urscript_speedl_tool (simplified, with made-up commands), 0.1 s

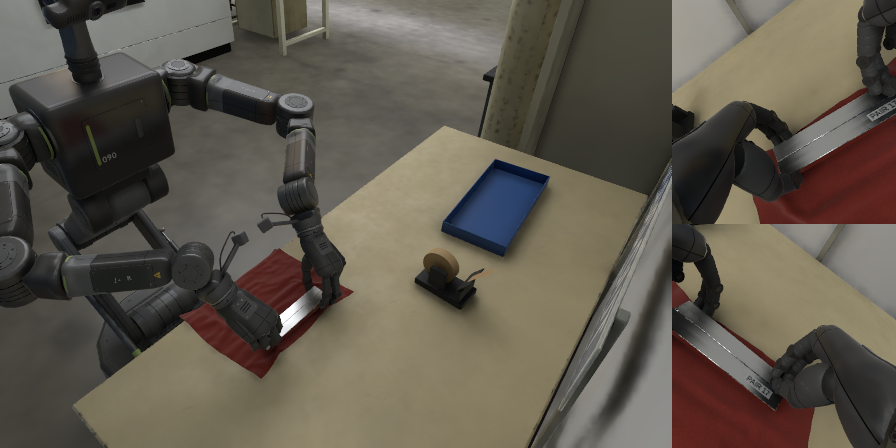R -132 762 553, 11 98 14, 86 -2 -51, 0, tips 16 42 124, 23 53 125, 6 49 124, -10 41 60, -22 40 55. L -39 767 668, -11 99 -13, -69 2 73, 38, tips 15 -20 124, 24 -73 126, 7 -72 125, -10 -43 56, -22 -42 51. Base. Camera 1592, 0 64 76, 100 0 0

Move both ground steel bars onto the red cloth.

right: speedl(in_tool([0.009, 0.003, 0.000, 0.00, 0.00, 0.00]), a=5)
right: rq_move(168)
right: set_thumb([0.000, -0.151, -0.001])
right: set_index([0.001, 0.104, 0.001])
right: set_middle([0.000, 0.123, 0.000])
right: set_ring([0.000, 0.000, 0.000])
right: set_little([0.000, -0.010, 0.020])
left: speedl(in_tool([-0.004, 0.008, 0.024, 0.00, 0.00, 0.00]), a=5)
left: rq_move(191)
left: set_thumb([-0.010, 0.180, 0.060])
left: set_index([0.010, -0.100, 0.020])
left: set_middle([0.010, -0.090, 0.030])
left: set_ring([0.000, 0.000, 0.000])
left: set_little([0.000, 0.000, 0.000])
set_base([0.000, 0.000, 0.00])
